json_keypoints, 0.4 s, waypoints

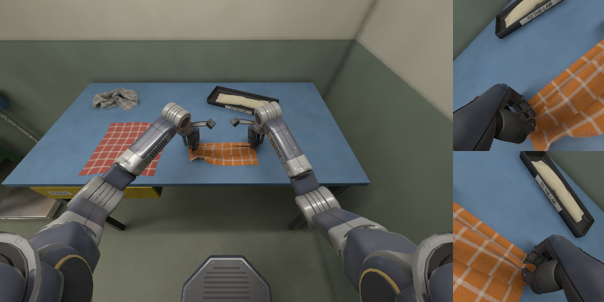R 590 -111 882, -23 -1 -97, 97 3 -23, 0, tips 16 44 122, 20 58 125, 4 55 123, -12 52 122, -27 54 109. L 576 135 886, -23 1 -97, -97 4 23, 0, tips 16 -43 122, 20 -57 125, 4 -57 125, -12 -53 122, -27 -55 109. Base. Head 0 52. Camera 110 0 1463, 61 0 -79, 0 -100 0
{"right": {"points": [618.1, -110.7, 998.4, 580.7, -111.7, 883.9, 600.1, -111.1, 879.3], "thumb": [16.5, 44.2, 121.6], "index": [20.4, 57.6, 125.1], "middle": [3.9, 54.8, 123.5], "ring": [-12.5, 51.9, 121.8], "little": [-27.4, 54.0, 109.2]}, "left": {"points": [603.6, 134.5, 1002.4, 566.0, 135.9, 888.0, 585.4, 135.1, 883.3], "thumb": [16.3, -42.7, 122.1], "index": [20.4, -57.2, 125.1], "middle": [4.5, -57.1, 124.7], "ring": [-12.4, -53.0, 121.7], "little": [-27.2, -54.8, 109.5]}, "base": [0.0, 0.0, 0.000], "head": [0.000, 0.908]}

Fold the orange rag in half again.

{"right": {"points": [607.2, -111.2, 996.9, 579.0, -112.1, 879.8, 598.8, -111.5, 876.8], "thumb": [17.0, 52.5, 117.9], "index": [20.0, 48.7, 121.9], "middle": [4.1, 54.1, 123.2], "ring": [-12.5, 51.8, 121.8], "little": [-27.5, 53.9, 109.2]}, "left": {"points": [592.4, 134.8, 996.1, 564.1, 136.1, 879.1, 583.8, 135.2, 876.0], "thumb": [16.4, -52.5, 118.1], "index": [20.4, -49.6, 122.4], "middle": [4.3, -54.3, 123.3], "ring": [-12.4, -52.9, 121.7], "little": [-27.1, -54.7, 109.5]}, "base": [-0.1, 0.0, 0.000]}
